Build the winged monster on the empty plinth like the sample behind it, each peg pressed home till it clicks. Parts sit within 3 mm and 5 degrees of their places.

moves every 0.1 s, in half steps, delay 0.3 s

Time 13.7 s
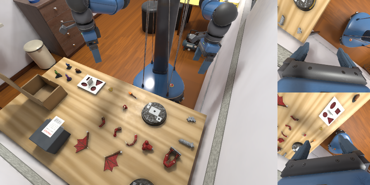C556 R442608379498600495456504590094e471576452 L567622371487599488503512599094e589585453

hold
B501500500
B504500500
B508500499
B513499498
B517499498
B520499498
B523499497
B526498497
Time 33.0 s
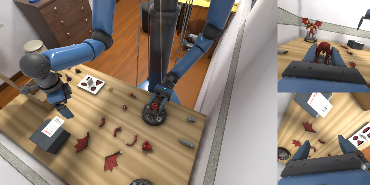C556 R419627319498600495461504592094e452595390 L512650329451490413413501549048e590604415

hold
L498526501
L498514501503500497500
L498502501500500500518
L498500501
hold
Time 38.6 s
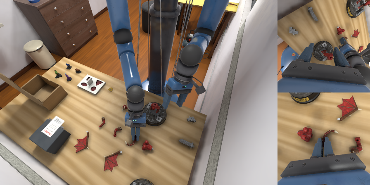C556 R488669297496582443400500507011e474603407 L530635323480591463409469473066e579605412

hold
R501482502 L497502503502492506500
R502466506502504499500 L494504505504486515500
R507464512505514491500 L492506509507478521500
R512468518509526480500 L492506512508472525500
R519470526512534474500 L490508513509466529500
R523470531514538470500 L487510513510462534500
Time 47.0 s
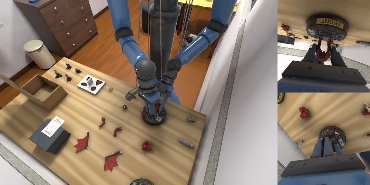C556 R508648323510596473439527574011e475604413 L513654330457551425586500450048e597601423

hold
R501498502
hold
hold
R501498502500500500518 L498500501500500500518
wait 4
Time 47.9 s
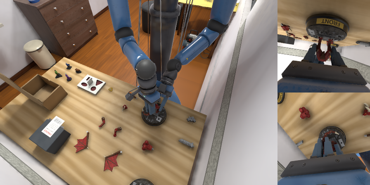C556 R508649323510596473439527574011e475604413 L513654330457551425586500450048e597601423

hold
R498494501 L504496505
R495478504 L511486517
R493462504500504497523 L520474527503500500500
R491454495506516492500 L531462534510498500500
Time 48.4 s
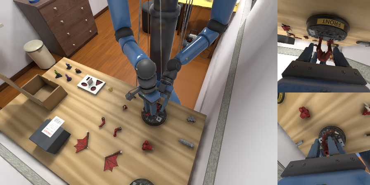C556 R508648323510596473439527574029e475604413 L513654330457551425586500450066e597601422

R488452482510528487500 L542448535516494497500
R484458462513536481500 L554434531520490496500
R479470447513542479500 L557428515523488496500
R479486440515544477500 L552430491524488498500
R480502438516544479500 L540446467524490498500
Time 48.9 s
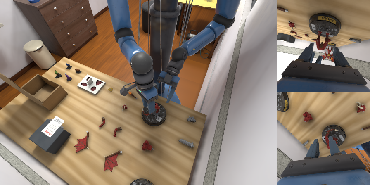C556 R505637321513596476453528584042e475604410 L521643338460558429588503452066e605597428

R479518440516546479500 L518480441523492496500
R480532444515546477500 L500508428520492496500
R484542449513544479500 L492516434517492499500
R487544453513542479500 L495516450513494500500
R490542459512540480500 L496512467509496498500
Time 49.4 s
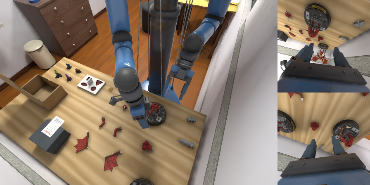C556 R499637305525595482498519598052e475599393 L531631331467573440592510462066e595598434

R492538468510536484500 L498506481504496499500
R495534475508530488500 L499502493503498500500
R498528481507522489500
R501522486
R504516492500504497500
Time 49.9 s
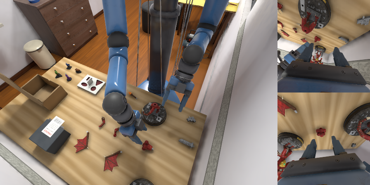C556 R497649293536592482536504593052e472594384 L529635320470579446594513468066e584604422

hold
R500500500498500501500
hold
hold
hold
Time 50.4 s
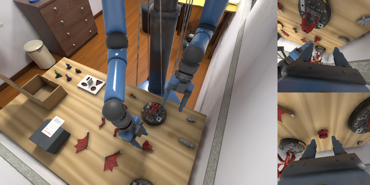C556 R497654290538591482544500590052e471592381 L529635320470579446594513468066e584604421

R507518496
R514534491
R516538492
R515534493
R511526494
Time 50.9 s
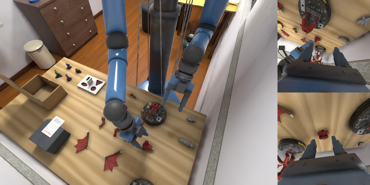C556 R498656290538591481544500590052e472592381 L529634320470579446594513468066e584604421

R507516496
hold
R500500500
R500500500500500500460
R500500500500500500460
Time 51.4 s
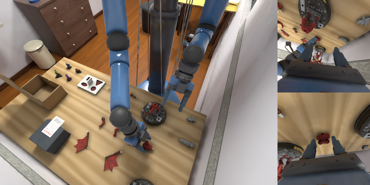C556 R501664288538591481544500590052e473589376 L529635320470579446594513468066e584604421

R500498500500500500460
R500498500500500500460
R500500500500500500490
R500500500500500500490
R500498500500500500490
hold
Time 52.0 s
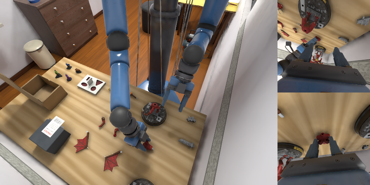C556 R501664288538591481544500590037e473589376 L529634320470579446594513468066e584604421

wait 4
R501482502 L502498499492502494493
R504466505502502499500 L503498497485504489500
R509462508511512494500 L504498499477504485500
R516464513521524491500 L506496498469506479500
R523462515527532485500 L506496495466508474500
R528462518530536483500 L506494492461508472500
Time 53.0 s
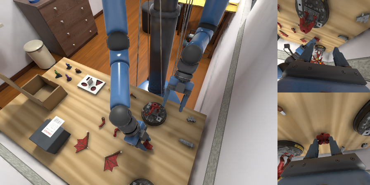C556 R501660288538591481544500590037e473590377 L530634320473577443594507466059e585603422

R529464520533538483500 L505494493457508470500
R531464521533538483500 L502492493457510470500
R532464520533538483500 L504492492457510470500
R533464522531538484500 L504492492460508471500
R533464522531538484500 L501492494461508472500
